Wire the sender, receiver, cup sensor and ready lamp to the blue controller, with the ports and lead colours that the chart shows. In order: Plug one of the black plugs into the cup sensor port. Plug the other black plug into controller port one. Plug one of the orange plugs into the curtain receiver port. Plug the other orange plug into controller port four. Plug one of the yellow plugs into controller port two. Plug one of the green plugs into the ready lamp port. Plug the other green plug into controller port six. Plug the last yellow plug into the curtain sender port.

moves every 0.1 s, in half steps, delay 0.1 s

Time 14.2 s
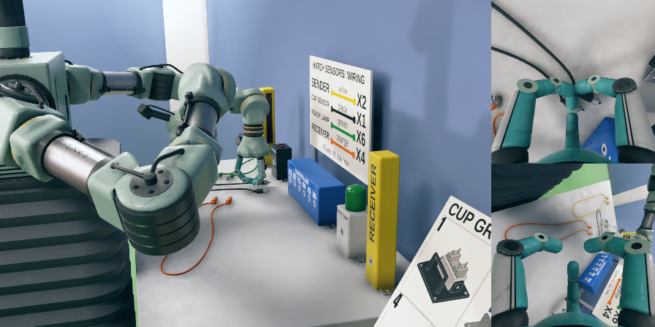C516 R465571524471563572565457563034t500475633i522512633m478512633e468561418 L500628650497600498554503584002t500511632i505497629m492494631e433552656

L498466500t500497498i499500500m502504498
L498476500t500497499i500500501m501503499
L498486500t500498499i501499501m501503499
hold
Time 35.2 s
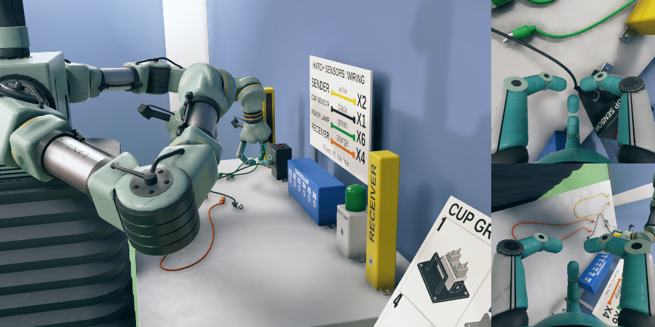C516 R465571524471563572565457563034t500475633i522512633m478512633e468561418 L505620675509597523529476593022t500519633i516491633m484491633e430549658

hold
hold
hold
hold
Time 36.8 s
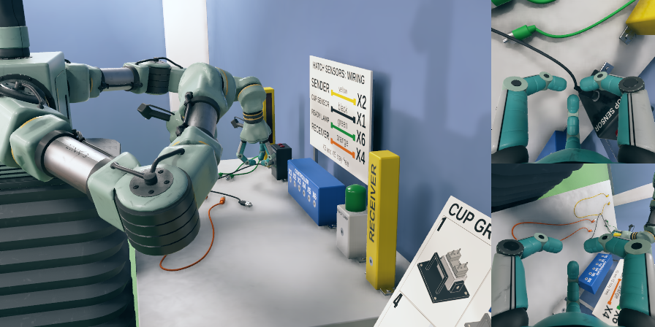C516 R465571524471563572565457563034t500475633i522512633m478512633e468561418 L505620675509597523529476593022t500519633i516491633m484491633e430549658

hold
hold
hold
hold
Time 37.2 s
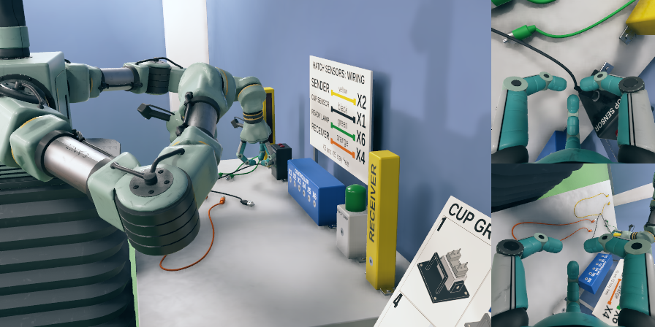C516 R465571524471563572565457563034t500475633i522512633m478512633e468561418 L505620675509597523529476593022t500519633i516491633m484491633e430549658

hold
hold
hold
hold
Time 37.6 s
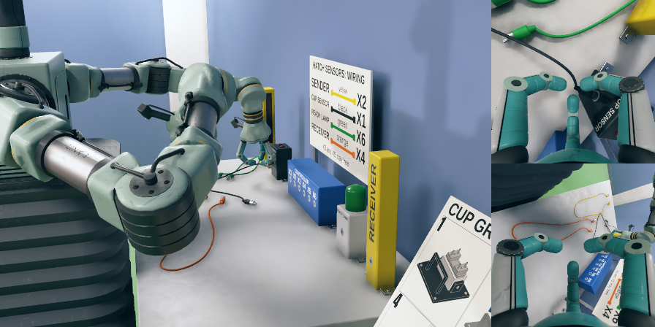C516 R465571524471563572565457563034t500475633i522512633m478512633e468561418 L505620675509597523529476593022t500519633i516491633m484491633e430549658

hold
hold
hold
hold
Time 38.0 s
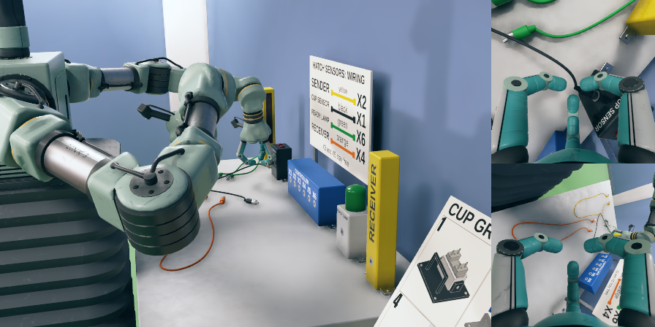C516 R465571524471563572565457563034t500475633i522512633m478512633e468561418 L505620675509597523529476593022t500519633i516491633m484491633e430549658

hold
hold
hold
hold
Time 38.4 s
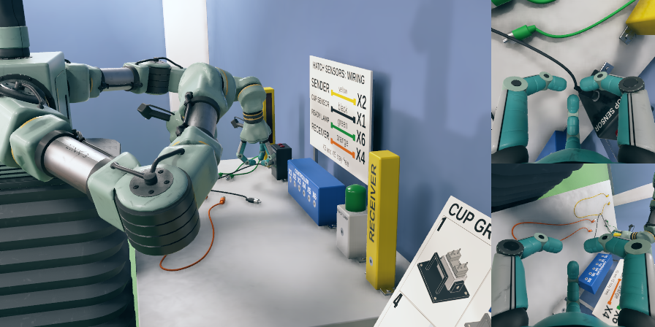C516 R465571524471563572565457563034t500475633i522512633m478512633e468561418 L505620675509597523529476593022t500519633i516491633m484491633e430549658

hold
hold
hold
hold
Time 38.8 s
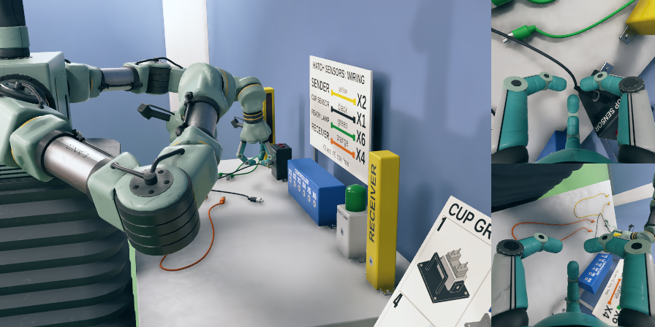C516 R465571524471563572565457563034t500475633i522512633m478512633e468561418 L505620675509597523529476593022t500519633i516491633m484491633e430549658

hold
hold
hold
hold
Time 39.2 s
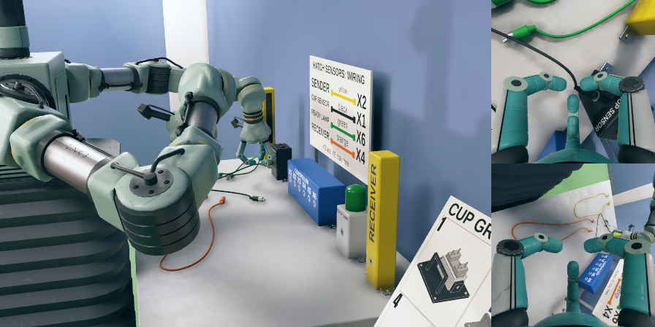C516 R465571524471563572565457563034t500475633i522512633m478512633e468561418 L505620675509597523529476593022t500519633i516491633m484491633e430549658

hold
hold
hold
hold
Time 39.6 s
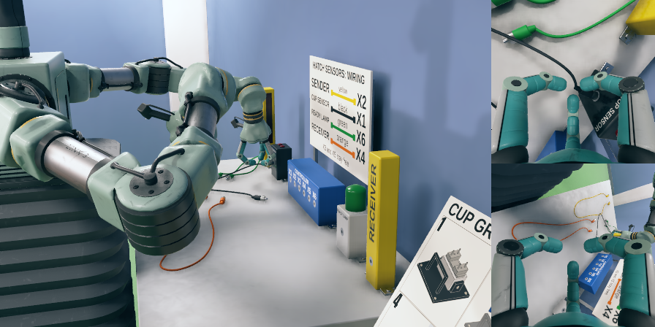C516 R465571524471563572565457563034t500475633i522512633m478512633e468561418 L505620675509597523529476593022t500519633i516491633m484491633e430549658

hold
hold
hold
hold
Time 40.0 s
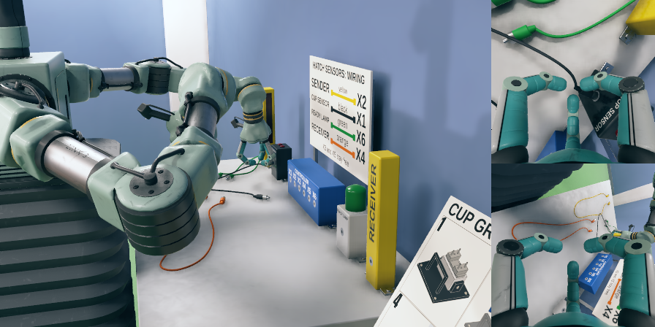C516 R465571524471563572565457563034t500475633i522512633m478512633e468561418 L505620675509597523529476593022t500519633i516491633m484491633e430549658

hold
hold
hold
hold
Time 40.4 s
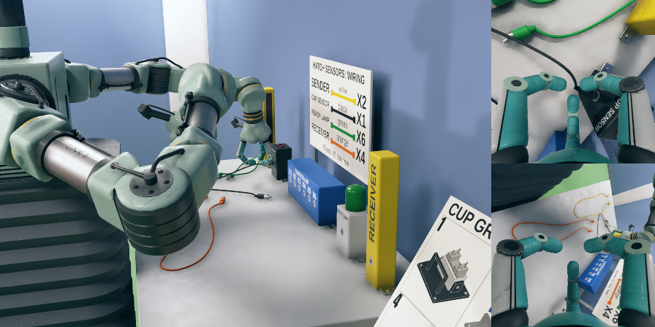C516 R465571524471563572565457563034t500475633i522512633m478512633e468561418 L505620675509597523529476593022t500519633i516491633m484491633e430549658

hold
hold
hold
hold
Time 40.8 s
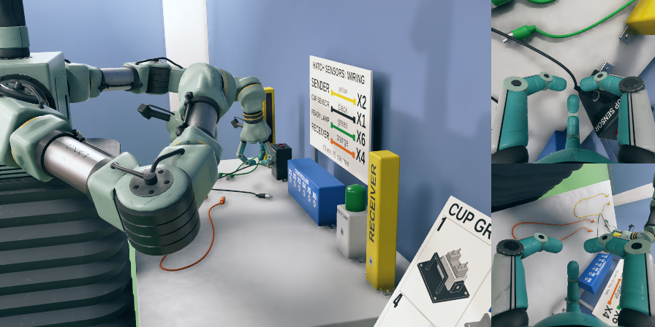C516 R465571524471563572565457563034t500475633i522512633m478512633e468561418 L505620675509597523529476593022t500519633i516491633m484491633e430549658

hold
hold
hold
hold
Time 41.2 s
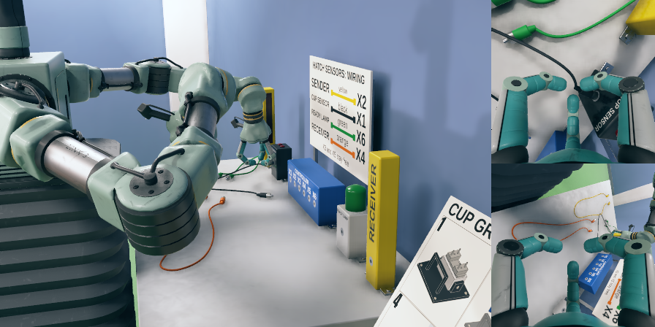C516 R465571524471563572565457563034t500475633i522512633m478512633e468561418 L505620675509597523529476593022t500519633i516491633m484491633e430549658

hold
hold
hold
hold
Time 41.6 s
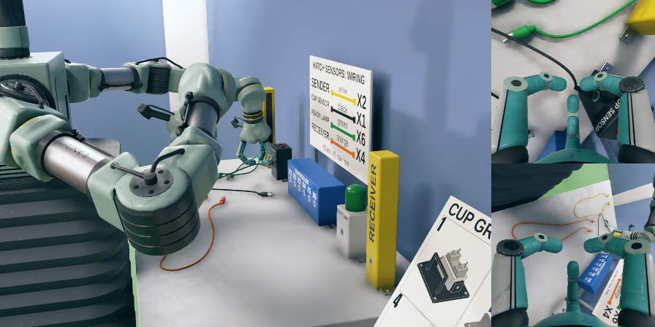C516 R465571524471563572565457563034t500475633i522512633m478512633e468561418 L505620675509597523529476593022t500519633i516491633m484491633e430549658

hold
hold
hold
hold
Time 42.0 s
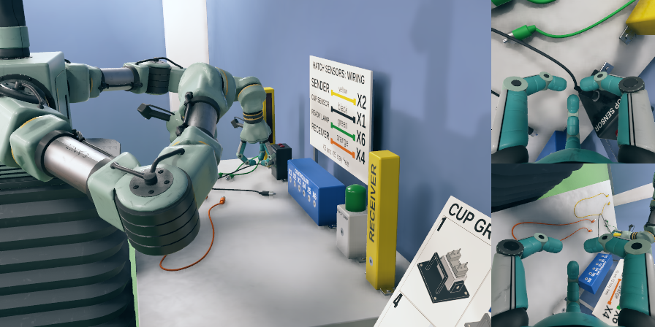C516 R465571524471563572565457563034t500475633i522512633m478512633e468561418 L505620675509597523529476593022t500519633i516491633m484491633e430549658

hold
hold
hold
hold
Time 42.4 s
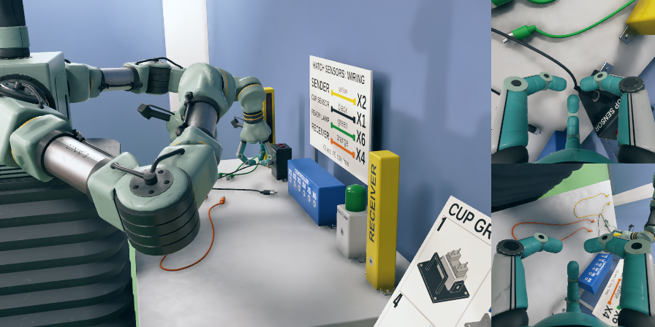C516 R465571524471563572565457563034t500475633i522512633m478512633e468561418 L505620675509597523529476593022t500519633i516491633m484491633e430549658

hold
hold
hold
hold
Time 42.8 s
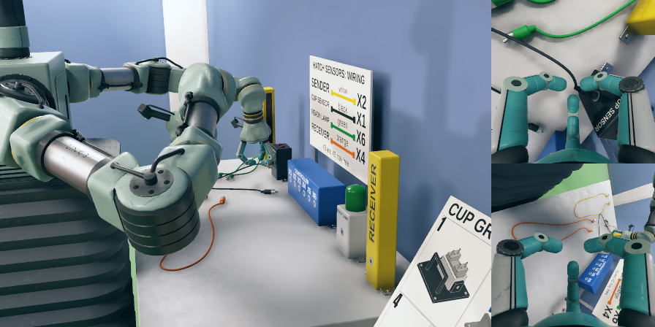C516 R465571524471563572565457563034t500475633i522512633m478512633e468561418 L505620675509597523529476593022t500519633i516491633m484491633e430549658

hold
hold
hold
hold
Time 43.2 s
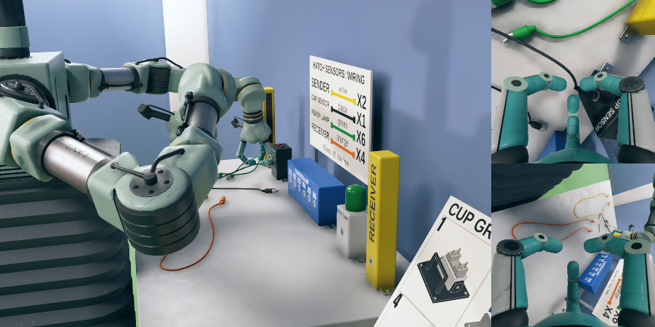C516 R465571524471563572565457563034t500475633i522512633m478512633e468561418 L505620675509597523529476593022t500519633i516491633m484491633e430549658

hold
hold
hold
hold
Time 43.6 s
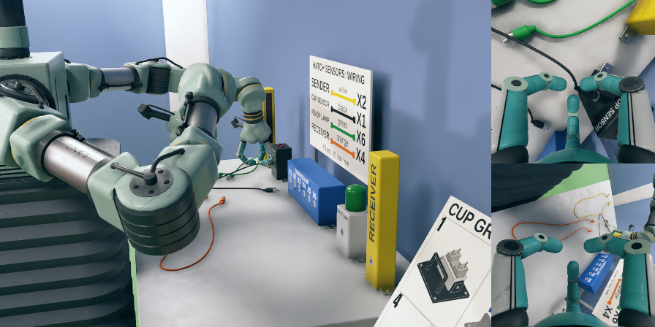C516 R465571524471563572565457563034t500475633i522512633m478512633e468561418 L505620675509597523529476593022t500519633i516491633m484491633e430549658

hold
hold
hold
hold
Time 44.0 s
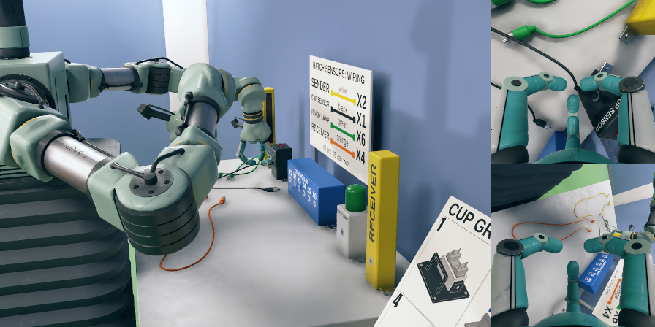C516 R465571524471563572565457563034t500475633i522512633m478512633e468561418 L505620675509597523529476593022t500519633i516491633m484491633e430549658

hold
hold
hold
hold
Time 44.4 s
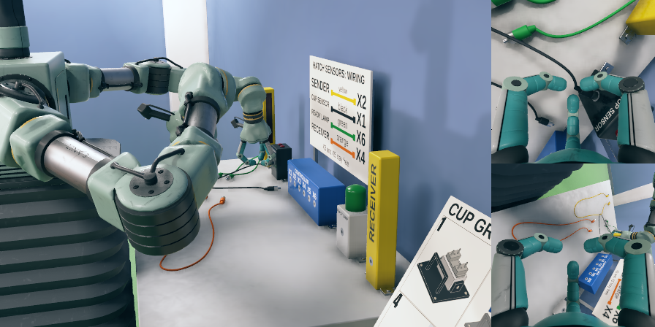C516 R465571524471563572565457563034t500475633i522512633m478512633e468561418 L505620675509597523529476593022t500519633i516491633m484491633e430549658

hold
hold
hold
hold
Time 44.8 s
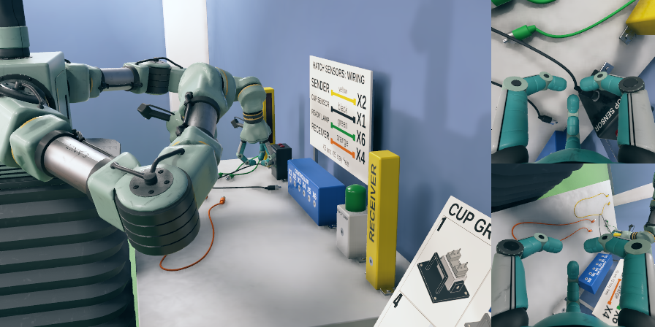C516 R465571524471563572565457563034t500475633i522512633m478512633e468561418 L505620675509597523529476593022t500519633i516491633m484491633e430549658

hold
hold
hold
hold
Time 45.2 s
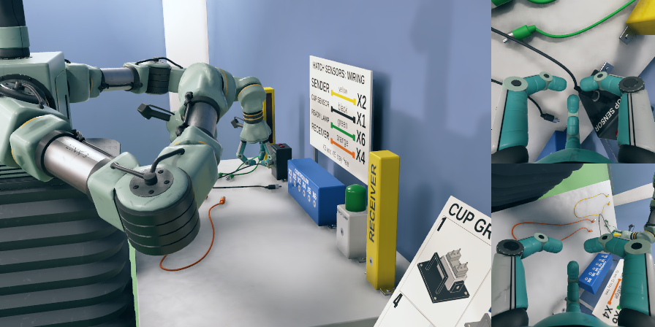C516 R465571524471563572565457563034t500475633i522512633m478512633e468561418 L505620675509597523529476593022t500519633i516491633m484491633e430549658

hold
hold
hold
hold
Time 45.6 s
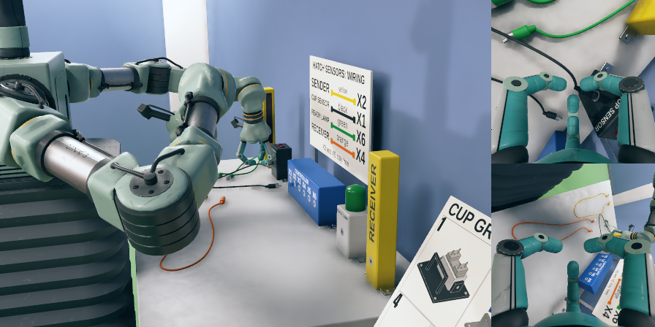C516 R465571524471563572565457563034t500475633i522512633m478512633e468561418 L505620675509597523529476593022t500519633i516491633m484491633e430549658

hold
hold
hold
hold
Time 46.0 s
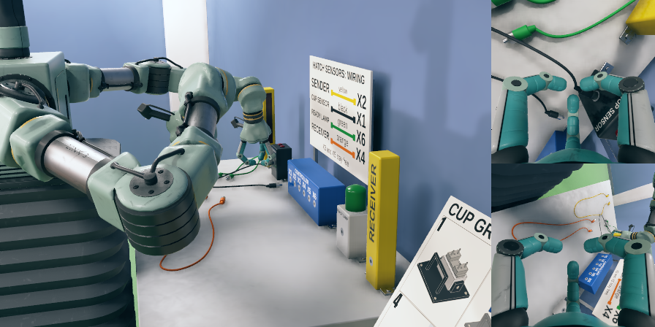C516 R465571524471563572565457563034t500475633i522512633m478512633e468561418 L505620675509597523529476593022t500519633i516491633m484491633e430549658

hold
hold
hold
hold
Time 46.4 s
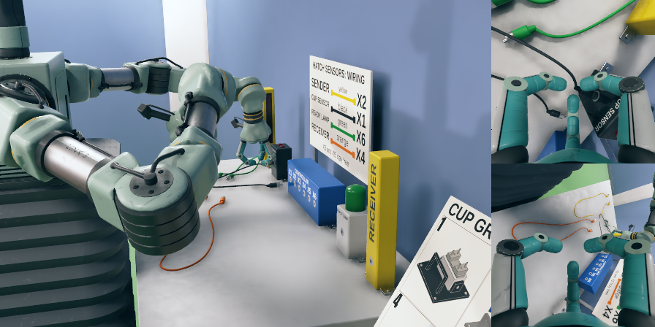C516 R465571524471563572565457563034t500475633i522512633m478512633e468561418 L505620675509597523529476593022t500519633i516491633m484491633e430549658

hold
hold
hold
hold
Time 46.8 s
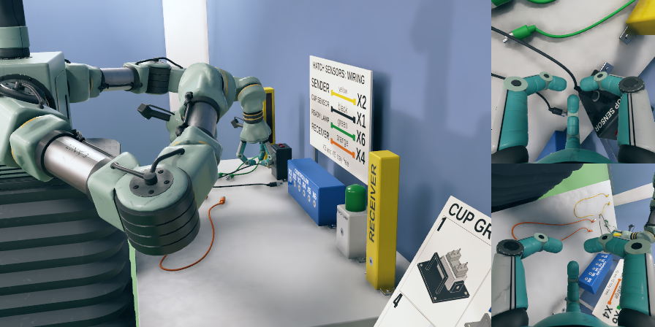C516 R465571524471563572565457563034t500475633i522512633m478512633e468561418 L505620675509597523529476593022t500519633i516491633m484491633e430549658

hold
hold
hold
hold
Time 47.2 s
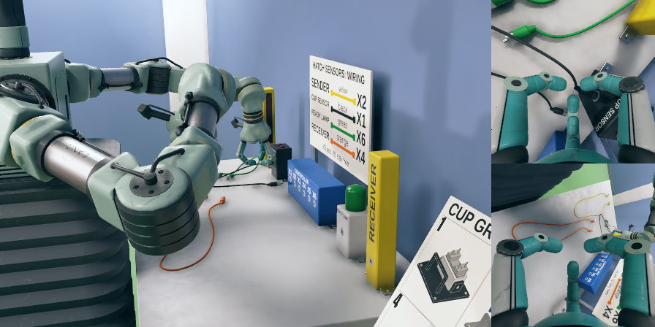C516 R465571524471563572565457563034t500475633i522512633m478512633e468561418 L505620675509597523529476593022t500519633i516491633m484491633e430549658

hold
hold
hold
hold
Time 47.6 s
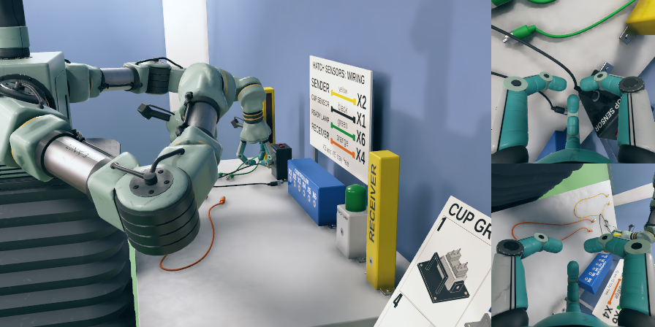C516 R465571524471563572565457563034t500475633i522512633m478512633e468561418 L505620675509597523529476593022t500519633i516491633m484491633e430549658

hold
hold
hold
hold
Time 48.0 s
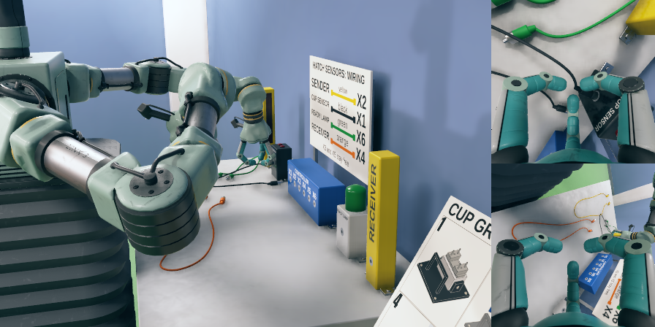C516 R465571524471563572565457563034t500475633i522512633m478512633e468561418 L505620675509597523529476593022t500519633i516491633m484491633e430549658

hold
hold
hold
hold
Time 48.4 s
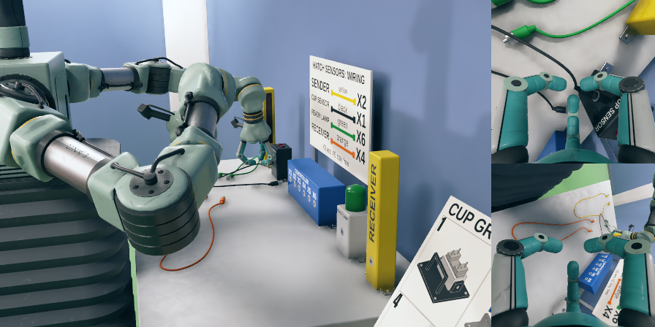C516 R465571524471563572565457563034t500475633i522512633m478512633e468561418 L505620675509597523529476593022t500519633i516491633m484491633e430549658

hold
hold
hold
hold
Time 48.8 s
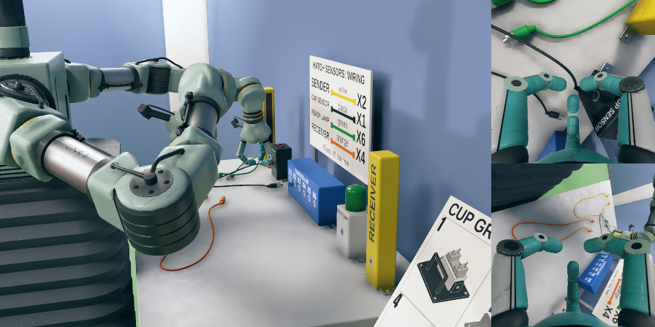C516 R465571524471563572565457563034t500475633i522512633m478512633e468561418 L505620675509597523529476593022t500519633i516491633m484491633e430549658

hold
hold
hold
hold
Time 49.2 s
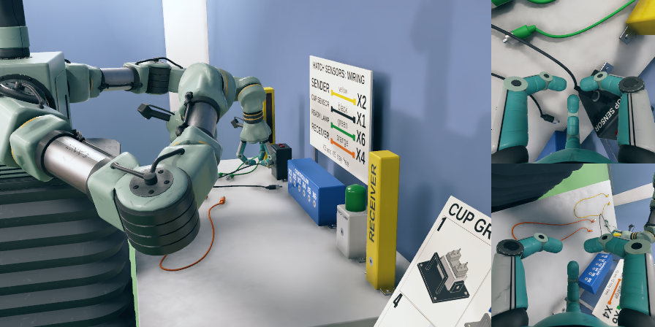C516 R465571524471563572565457563034t500475633i522512633m478512633e468561418 L505620675509597523529476593022t500519633i516491633m484491633e430549658

hold
hold
hold
hold
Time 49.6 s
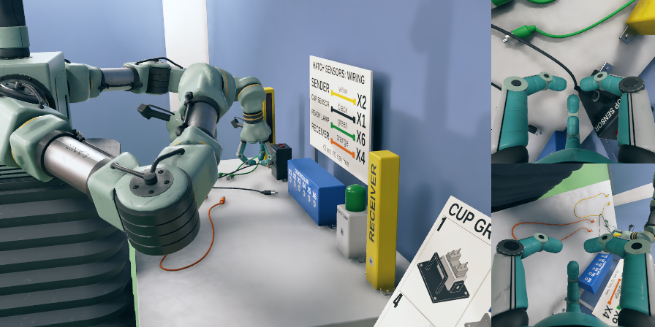C516 R465571524471563572565457563034t500475633i522512633m478512633e468561418 L505620675509597523529476593022t500519633i516491633m484491633e430549658

hold
hold
hold
hold
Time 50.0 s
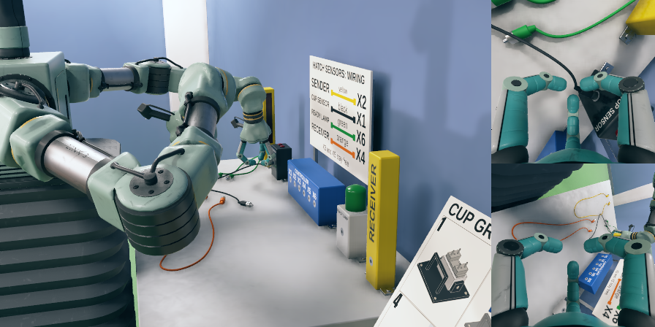C516 R465571524471563572565457563034t500475633i522512633m478512633e468561418 L505620675509597523529476593022t500519633i516491633m484491633e430549658

hold
hold
hold
hold
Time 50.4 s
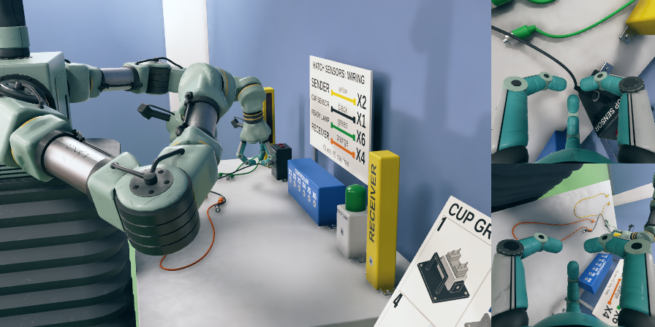C516 R465571524471563572565457563034t500475633i522512633m478512633e468561418 L505620675509597523529476593022t500519633i516491633m484491633e430549658

hold
hold
hold
hold
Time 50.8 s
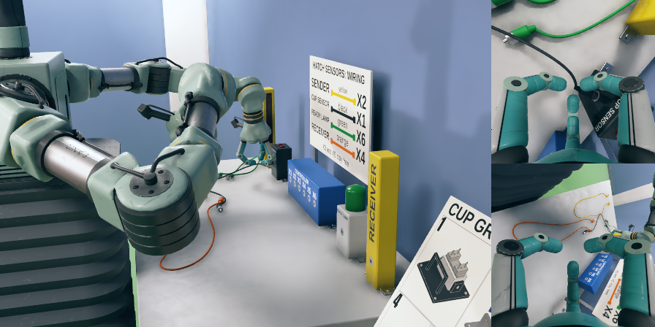C516 R465571524471563572565457563034t500475633i522512633m478512633e468561418 L505620675509597523529476593022t500519633i516491633m484491633e430549658

L490490495t500505500i505497500m495497500
L481482491500502500500
L464464475500508500500
L447448456502516498500
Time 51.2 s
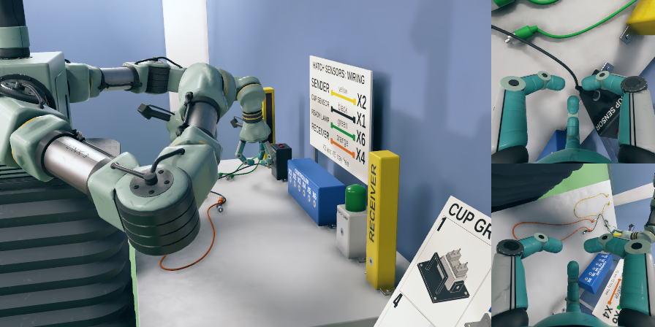C516 R465571524471563572565457563034t500475633i522512633m478512633e468561418 L504619674509597523529476592031t500523633i520489633m480488632e428547660

L435442431504534494500
L428448413509550489500
L435462399515566483500
L443474394522576477500
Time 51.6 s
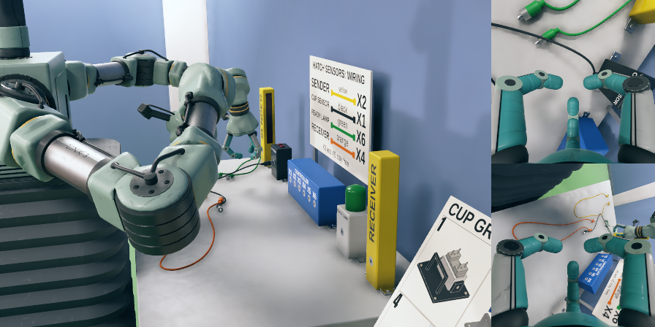C516 R465571524471563572565457563034t500475633i522512633m478512633e468561418 L494611663518596523546471584033t500524633i521488633m479488633e414543667

Re502502500 L451484390525584484500e449492519
L457492389527586492500
L463498389524586508500
L467502390518586523500
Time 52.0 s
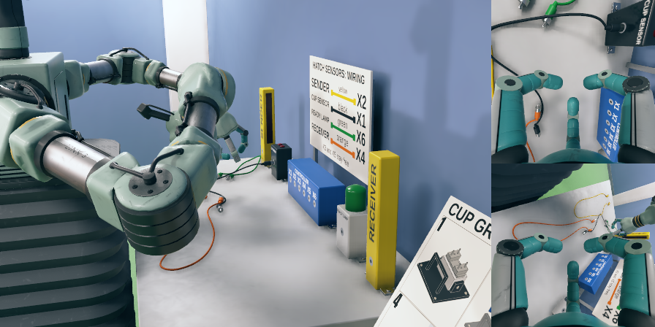C516 R465571524471563572565457563034t500475633i522512633m478512633e468561418 L487608648536590524572457555033t500524633i521488633m479488633e407542670

L471506392511582541500
L475508396504580554500
L477514396496574560500
L479520396490570559500
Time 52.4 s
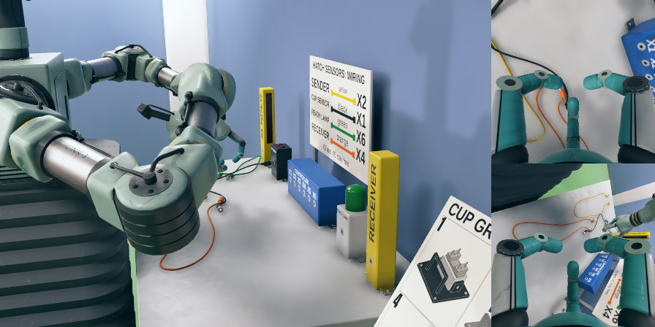C516 R465571524471563572565457563034t500475633i522512633m478512633e469561418 L482610628525596514596474505033t500524633i521488633m479488633e418537665

L479532402489558549500
L480538414490546535500e575506455
L484538439493528520500
L488528463
